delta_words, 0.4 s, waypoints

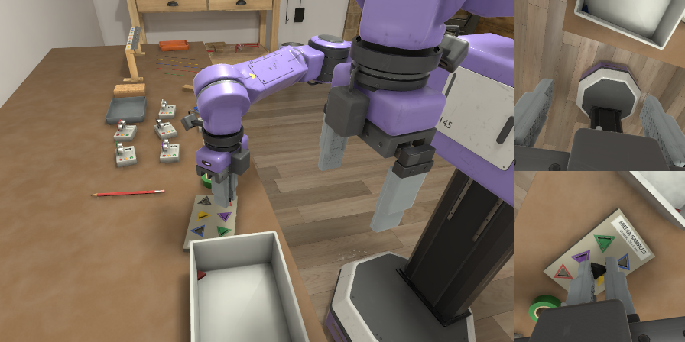R -52 412 450, -1 100 -1, -50 -2 -87, 15. L 115 221 263, 0 100 0, -35 0 94, 94. Camera 520, 1 61 79, 100 -2 0

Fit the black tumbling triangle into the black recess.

R left 39 down 45 away 56 cw 23 close 4 L right 0
